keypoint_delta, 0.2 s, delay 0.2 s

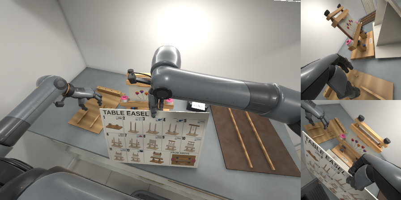R 12 406 285, -4 88 -48, -5 47 88, 0, tips 17 40 123, 24 53 124, 6 52 124, -13 49 120. L -314 545 433, 0 100 0, -84 0 -55, 57, tips 17 -10 124, 27 -83 125, 6 -83 125, -13 -40 66. Base. Head 17 49. Camera 684, 0 75 66, 100 0 0

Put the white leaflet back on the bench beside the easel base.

R501502503500500499500500499t507542474i498476486m500487493r501495498 L500500500504500502496500497t500500500i500501500m500500500r500500499
